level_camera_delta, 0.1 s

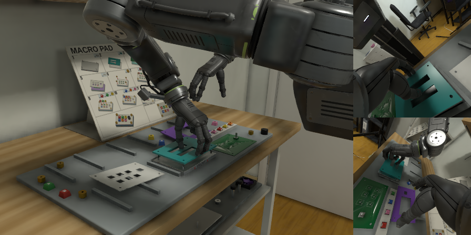R 104 222 930, 0 100 0, -84 0 -53, 81, tips 13 -10 103, 18 89 104, 3 90 105, -11 90 102, -24 88 86. L 40 304 733, 0 100 0, -81 1 58, 40, tips 11 -14 104, 20 -66 105, 5 -68 105, -8 -35 48, -17 -32 46. Base. Camera 361, 1 30 95, 100 -3 0

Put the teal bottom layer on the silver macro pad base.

R500500500t500500500r500500500 L500506499500500500485t503478494i499511498m500510498r500500500l500500500 B500500500
